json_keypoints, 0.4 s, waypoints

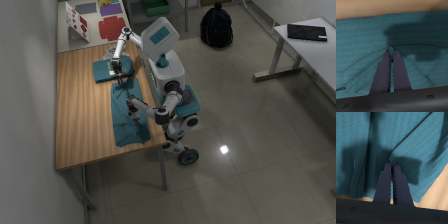R 386 -219 17, 0 0 -100, 100 -4 0, 5. L 347 230 27, 1 -1 -100, 3 100 -1, 7. Base. Camera 408 1516 1580, -15 -64 -75, -96 28 -5
{"right": {"points": [386.0, -218.4, 136.6, 373.7, -218.3, 16.5, 399.2, -219.3, 16.6]}, "left": {"points": [346.4, 230.7, 147.2, 347.5, 243.1, 27.1, 346.6, 216.4, 27.3]}, "base": [0.0, 0.0, 0.000]}

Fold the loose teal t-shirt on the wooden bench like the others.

{"right": {"points": [385.9, -221.0, 140.1, 374.9, -220.9, 20.1, 398.1, -221.8, 20.2]}, "left": {"points": [345.1, 229.9, 147.0, 347.5, 243.2, 27.0, 346.6, 216.3, 27.1]}, "base": [-0.6, 0.0, 0.000]}
